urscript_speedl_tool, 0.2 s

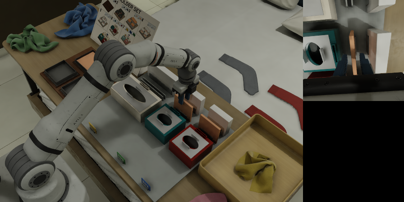R 143 1024 878, 1 100 -1, 75 0 67, 28. Camera 1145, 0 76 65, 100 0 0

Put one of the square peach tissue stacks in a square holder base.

speedl(in_tool([0.001, 0.000, 0.044, 0.00, 0.00, 0.00]), a=5)
rq_move(189)
